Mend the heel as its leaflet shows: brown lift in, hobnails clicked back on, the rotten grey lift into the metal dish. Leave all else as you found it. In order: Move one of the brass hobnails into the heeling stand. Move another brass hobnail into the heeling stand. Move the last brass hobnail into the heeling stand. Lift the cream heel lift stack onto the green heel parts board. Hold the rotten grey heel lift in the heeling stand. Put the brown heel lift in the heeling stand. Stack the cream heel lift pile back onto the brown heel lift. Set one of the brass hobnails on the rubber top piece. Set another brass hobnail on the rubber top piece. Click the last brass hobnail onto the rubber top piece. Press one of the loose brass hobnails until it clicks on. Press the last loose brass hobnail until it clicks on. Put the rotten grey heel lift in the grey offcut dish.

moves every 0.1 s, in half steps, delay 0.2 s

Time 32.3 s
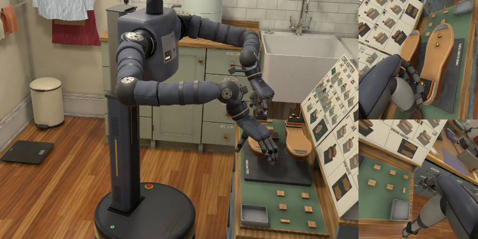C527 R568676544500600500589500454096t515488623i521606624m504606625r487607622l472604602e468636570 L589687643500600499443500582001t520467608i519446609m507455563r490458557l478459551e590641744

L501512425502488499500t498490492i503513491r500499499
L501524425500488500500t497491493i502511492
L502534431499488498500t497492494e474510432
L501536450499490498500t498494495i502510493
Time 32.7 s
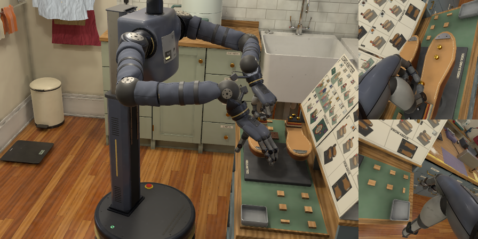C527 R568676544500600500589500454096t515488623i521606624m504606625r487607622l472604602e468636570 L590690628500600501436499577002t519467607i519445610m507455562r490457556l478458551e586643728

L501530468
L502526486498498501500t501495496i497509494
L500520496t502498498i494506496
L502512499t502500498i495504496m500500501r500500501l501500501
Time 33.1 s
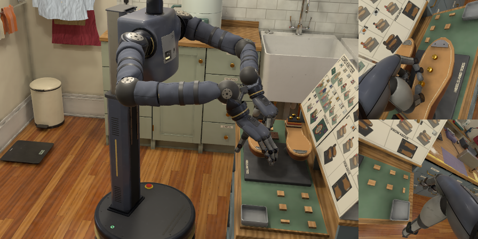C527 R568676544500600500589500454096t515488623i521606624m504606625r487607622l472604602e468636570 L590697620500600500432499574001t516466607i525446610m507455562r490457556l478458551e582645719

Lm500501502r500500502l501501502
Li500506496m500501503r500501502
Lr500501502
Lt500499500i501504498r500500501
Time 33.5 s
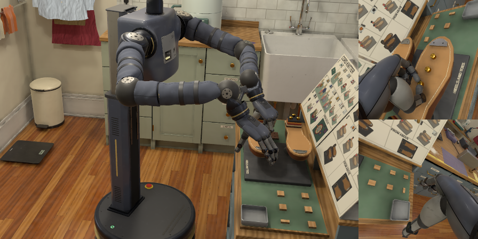C527 R568676544500600500589500454096t515488623i521606624m504606625r487607622l472604602e468636570 L590699620500600500432500574002t518468606i519445609m507456564r490458557l479459552e582646719

Li501501499m500500499r500499500
Lt500501500i500499500r500499499
Lt500502500i500498500
Lt500504501i500496500
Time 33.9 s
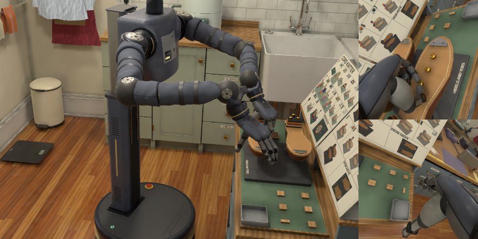C527 R568676544500600500589500454096t515488623i521606624m504606625r487607622l472604602e468636570 L590699620500600500432500574002t518467607i519445609m507456564r490457558l479459553e582646719

Lt499508500i499489500m500500502r500501501l500500501
Lt499505499i498490499m500501506r500501502
Lt499501499m500500506r500503504l501503503
L498498501t500498500m499500506r500503504l501503503
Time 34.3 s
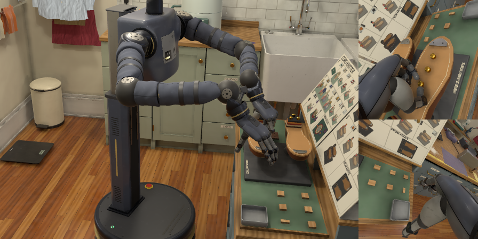C527 R568676544500600500589500454096t515488623i521606624m504606625r487607622l472604602e468636570 L590699620500600500432500574014t518475606i518435608m507456567r490458559l478459553e582646719

L499480503m499500504r500502504l501502503
L501462506500498500500m500500503
L503460514500488500500m500500502r500500502l500500501
L502466521500478500500l500500501
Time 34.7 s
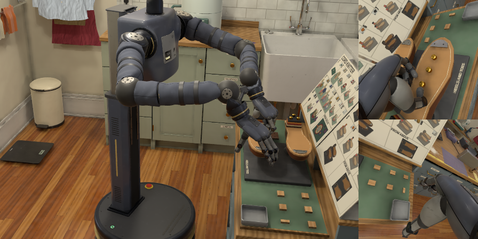C527 R568676544500600500589500454096t515488623i521606624m504606625r487607622l472604602e468636570 L590695620500600500432500573013t518473606i517433608m506456573r490461563l479462557e582644719

L502468530500470500500r500499501l500500501
L503466539500466500500r500499501e509482513
L504470546502464499500r500499501l500499501e510480515
L504478550502464499500e508490516
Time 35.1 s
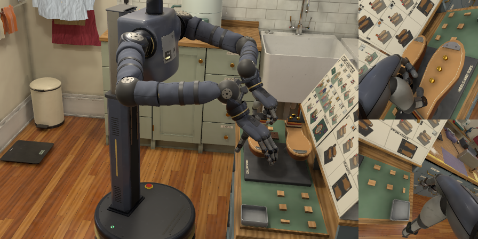C527 R568676544500600500589500454096t515488623i521606624m504606625r487607622l472604602e468636570 L591687627500600499418500557013t518473606i517433608m506456574r490460565l479462558e584641722

L504488550500464500500r500500501l500499501e506496512
L505496549500464500500
L504500547503466501500l500500501
L504502546503468501500
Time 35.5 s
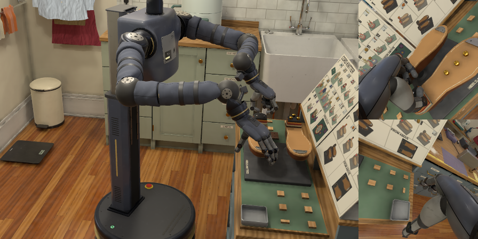C527 R568676544500600500589500454096t515488623i521606624m504606625r487607622l472604602e468637570 L592684638500600499405501533013t518473606i517433608m506456574r490460566l479461559e586640726

L502502538500476500500
L500502527500484500500
L501502515503490501500
hold
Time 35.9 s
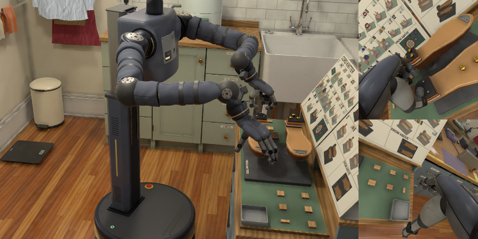C527 R568676544500600500589500454096t515488623i521606624m504606625r487607622l472604602e468637570 L592684646500600499401500514013t518473606i517433608m506456574r490460566l479461560e587641729

L500500500500500500500
hold
hold
hold
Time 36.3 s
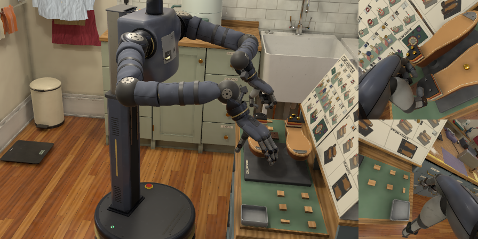C527 R568676544500600500589500454096t515488623i521606624m504606625r487607622l472604602e468637570 L592684647500600500401500512013t518473606i517433608m506456574r490460566l479461560e587641729

Lt500503504i500497506m500500504
Lt500513514i498485515m499496522
Lt499527517i503472516m498474543
Lt498533512i505469509m500448545
L500498500t499525503i506479501m501448527
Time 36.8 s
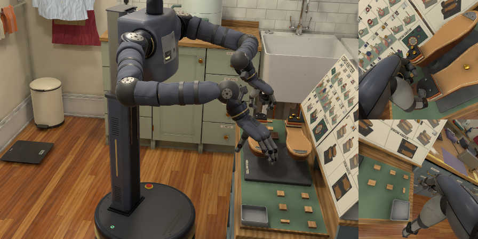C527 R568676544500600500589500454096t515488623i521606624m504606625r487607622l472604602e468637570 L592684647500600500401500512037t518486620i516416623m505452598r490460566l479461560e587641729

Lt499513499i505491499m502462507
Lt499506499i503497500m501482500
L500500500i502498500
hold
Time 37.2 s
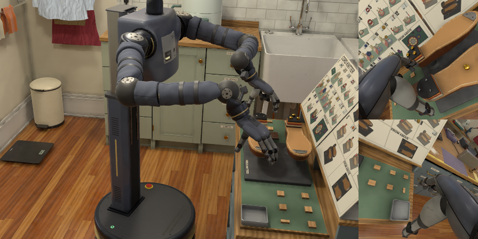C527 R568676544500600500589500454096t515488623i521606624m504606625r487607622l472604602e468637570 L592684647500600500401500512096t516511623i523395624m506396625r490460566l479461560e587641728

hold
Ri501500500r500492501l500499501
Ri502500500m501500500r500462496l502480507
Ri502500500m502500500r502437471l505448498
Rr502447450l507438471
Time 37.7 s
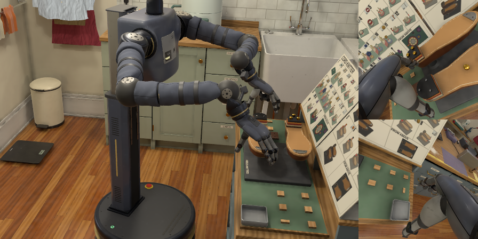C527 R568676544500600500589500454096t515488623i522605624m504606625r487601622l472603603e468637570 L592684647500600500401500512096t515512623i524394624m506394626r490460566l479461560e587641728

Rr502474452l505459452
Rr501496473l502486462
Rl500500483
hold
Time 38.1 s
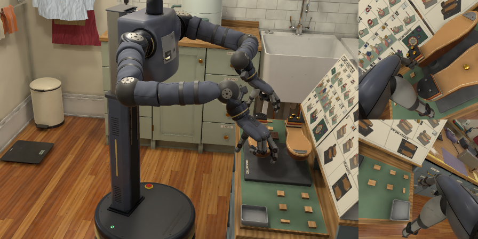C527 R568676544500600500589500454096t515488623i523606624m506606625r489540572l479538569e468637570 L592684647500600500401500512096t515512623i524394624m506394626r490460566l479461560e587641728

Rr500500499l500501498
Rr500500499l501501499 L500508500t500487501i500511501m500508499
Rl501501499 L498524501t500485501i500515501m500512499
L498534501t500492501m500512500
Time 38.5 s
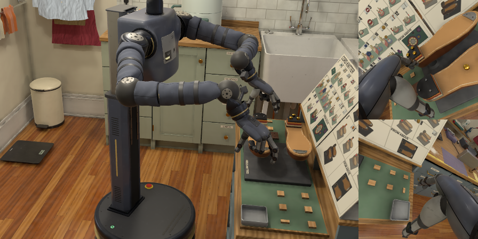C527 R568676544500600500589500454096t515488623i523606624m506606625r490540567l478539561e468637570 L592684647500600500401500512096t515512623i524395624m506394626r490460566l479461560e587642728

L498538501t500495500m500506500
L498536501t500496500m500501500e496514502
L500530500t500491500i500502500m500502500r500500499l500500499e498508501
L501520502t500499500i499500500m500502500r499500500l501500500
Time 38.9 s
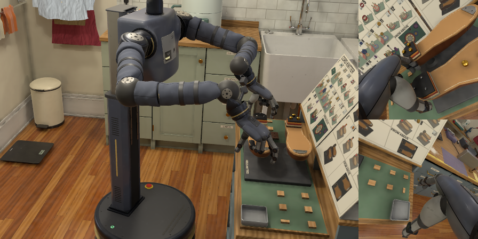C527 R568676544500600500589500454096t515488623i523606624m506606625r490540566l479539560e468636570 L592692647500600500401500512076t515499624i524409625m506407625r490460566l479461560e586646729

hold
L500500500i500499500l500500501
Lt500502500m500501500
L498500501
